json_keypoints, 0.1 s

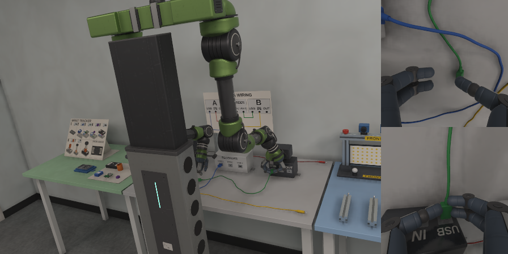R 458 -245 784, 13 22 -97, -19 96 20, 8, tips 0 -11 126, 12 12 129, -12 16 131. L 361 124 788, 5 15 -99, -97 -21 -8, 31, tips 0 25 129, 12 -24 131, -12 -24 130. Base. Camera -1034 -763 1576, 80 53 -29, 51 -85 -15
{"right": {"points": [442.4, -271.7, 900.0, 461.1, -258.3, 781.4, 455.8, -231.3, 786.9], "thumb": [0.0, -10.9, 126.3], "index": [11.5, 12.5, 128.8], "middle": [-11.5, 15.9, 131.5]}, "left": {"points": [355.0, 106.3, 906.4, 335.5, 118.5, 785.8, 385.7, 129.4, 789.8], "thumb": [0.0, 24.7, 129.1], "index": [11.5, -23.6, 130.6], "middle": [-11.5, -24.1, 130.3]}, "base": [0.0, 0.0, 0.000]}

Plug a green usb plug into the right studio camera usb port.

{"right": {"points": [448.2, -271.7, 901.6, 466.7, -254.2, 783.9, 462.9, -235.0, 787.9], "thumb": [0.0, 6.8, 112.6], "index": [11.5, -1.8, 120.8], "middle": [-11.5, -4.1, 118.6]}, "left": {"points": [355.7, 106.3, 906.1, 336.0, 118.6, 785.6, 386.2, 129.4, 789.5], "thumb": [0.0, 24.7, 129.2], "index": [11.5, -23.5, 130.7], "middle": [-11.5, -24.3, 130.6]}}
